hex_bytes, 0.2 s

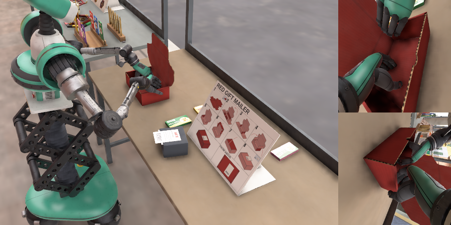R -57 1045 1548, 74 63 25, -40 11 91, 31, tips 16 23 124, 21 69 125, 4 69 125, -12 70 121, -28 72 109. L -146 1093 1677, 1 100 1, -93 0 36, 49, tips 15 -14 125, 21 -78 126, 4 -78 126, -13 -79 121, -27 -80 109. Base. Camera 1111, 0 61 79, 100 0 0

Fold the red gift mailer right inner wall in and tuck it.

7F28037EA800800800AC18008008008008008008008008008008008008008008008008008008008008007B27FE7EE7FC8008008008008008008008008008008008007FE804803
